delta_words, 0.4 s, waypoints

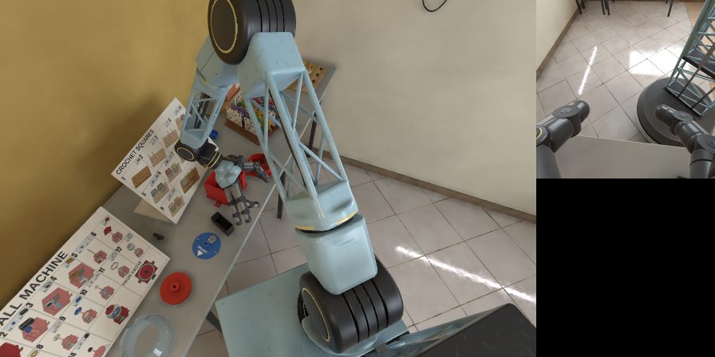R -31 762 521, 76 62 -22, -33 7 -94, 83, tips 0 -59 176, 30 125 157, 0 48 178, -30 125 157. Base. Camera 919, 0 80 60, 100 0 0

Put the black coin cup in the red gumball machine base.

R left 32 down 13 near 16 tipaway 6 cw 3 tipleft 10 close 31t500514500i500500500m500481500r500500500 B500500500
